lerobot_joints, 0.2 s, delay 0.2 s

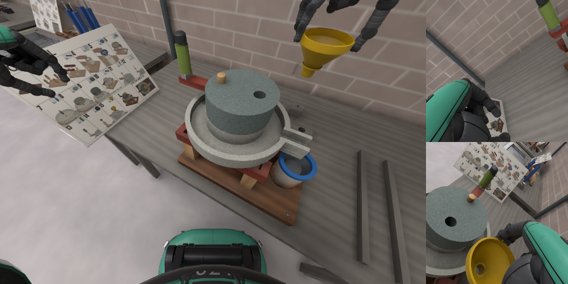R joints 87 53 -30 104 99 -101 -10, 479 -208 367, 0 0 -100, 50 87 0, 78, tips 15 2 125, 24 95 125, 6 94 125, -10 42 56, -22 42 51. L joints 18 57 35 129 82 -88 1, 448 329 295, 23 -11 -97, -88 41 -26, 13, tips 15 -27 124, 15 -68 125, 7 -43 74, -10 -40 66, -22 -39 59. Torso joints 162. Base. Head 0 42. Camera 181 0 470, 57 0 -82, 0 -100 0
{"right_j1.pos": 86.6, "right_j2.pos": 52.7, "right_j3.pos": -29.9, "right_j4.pos": 104.0, "right_j5.pos": 99.0, "right_j6.pos": -101.3, "right_j7.pos": -10.0, "right_grip.pos": 81, "right_thumb_x.pos": 15.3, "right_thumb_y.pos": 2.3, "right_thumb_z.pos": 124.5, "right_index_x.pos": 23.9, "right_index_y.pos": 95.4, "right_index_z.pos": 125.4, "right_middle_x.pos": 6.4, "right_middle_y.pos": 94.4, "right_middle_z.pos": 125.3, "right_ring_x.pos": -9.8, "right_ring_y.pos": 42.1, "right_ring_z.pos": 56.1, "right_little_x.pos": -22.2, "right_little_y.pos": 42.2, "right_little_z.pos": 50.8, "left_j1.pos": 17.6, "left_j2.pos": 57.4, "left_j3.pos": 35.2, "left_j4.pos": 129.0, "left_j5.pos": 82.1, "left_j6.pos": -87.6, "left_j7.pos": 0.9, "left_grip.pos": 14, "left_thumb_x.pos": 15.0, "left_thumb_y.pos": -26.9, "left_thumb_z.pos": 123.8, "left_index_x.pos": 14.9, "left_index_y.pos": -67.5, "left_index_z.pos": 125.5, "left_middle_x.pos": 6.6, "left_middle_y.pos": -43.1, "left_middle_z.pos": 74.2, "left_ring_x.pos": -9.7, "left_ring_y.pos": -40.1, "left_ring_z.pos": 65.8, "left_little_x.pos": -21.7, "left_little_y.pos": -38.6, "left_little_z.pos": 59.2, "t1.pos": 161.8, "forward.pos": 0.0, "left.pos": 0.0, "turn_left.pos": 0.0, "pan.pos": 0.0, "tilt.pos": 42.1}

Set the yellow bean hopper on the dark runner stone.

{"right_j1.pos": 91.2, "right_j2.pos": 45.2, "right_j3.pos": -34.6, "right_j4.pos": 113.3, "right_j5.pos": 97.1, "right_j6.pos": -99.1, "right_j7.pos": 6.1, "right_grip.pos": 65, "right_thumb_x.pos": 15.9, "right_thumb_y.pos": 20.0, "right_thumb_z.pos": 124.3, "right_index_x.pos": 23.0, "right_index_y.pos": 85.1, "right_index_z.pos": 126.4, "right_middle_x.pos": 6.4, "right_middle_y.pos": 84.3, "right_middle_z.pos": 125.1, "right_ring_x.pos": -9.8, "right_ring_y.pos": 42.2, "right_ring_z.pos": 56.0, "right_little_x.pos": -21.9, "right_little_y.pos": 42.2, "right_little_z.pos": 50.7, "left_j1.pos": 17.7, "left_j2.pos": 57.5, "left_j3.pos": 35.2, "left_j4.pos": 129.0, "left_j5.pos": 82.2, "left_j6.pos": -87.6, "left_j7.pos": 1.0, "left_grip.pos": 14, "left_thumb_x.pos": 15.0, "left_thumb_y.pos": -26.7, "left_thumb_z.pos": 123.9, "left_index_x.pos": 14.8, "left_index_y.pos": -67.2, "left_index_z.pos": 125.7, "left_middle_x.pos": 6.6, "left_middle_y.pos": -43.2, "left_middle_z.pos": 74.5, "left_ring_x.pos": -9.7, "left_ring_y.pos": -40.0, "left_ring_z.pos": 65.8, "left_little_x.pos": -21.3, "left_little_y.pos": -38.8, "left_little_z.pos": 58.6, "t1.pos": 161.4, "forward.pos": 0.1, "left.pos": -0.1, "turn_left.pos": 0.0, "pan.pos": 0.1, "tilt.pos": 42.1}
